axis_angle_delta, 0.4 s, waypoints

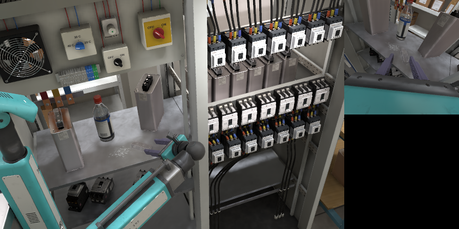R 348 489 91, -60 68 -43, 71 70 11, 57. Camera 366 -609 1116, 6 78 -62, 99 -13 -7

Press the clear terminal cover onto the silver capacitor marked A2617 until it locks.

position: -2.1 2.7 -1.2; rotation: 0.00 0.90 0.44 9.9
